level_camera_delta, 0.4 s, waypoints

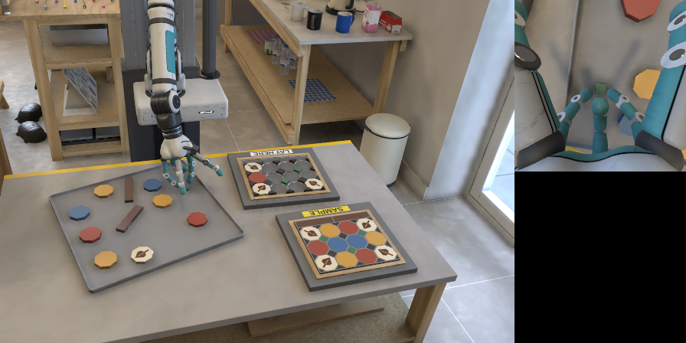R -167 930 1242, 23 94 -25, -95 27 14, 90, tips 0 -119 127, 111 -36 130, 12 16 146, 12 -17 93, -20 -6 147. Base. Camera 969, 4 58 82, 100 -6 0

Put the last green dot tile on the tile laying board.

R500509499500500500501t500500500i500500500m500500500r500500500l500500500 B500500500
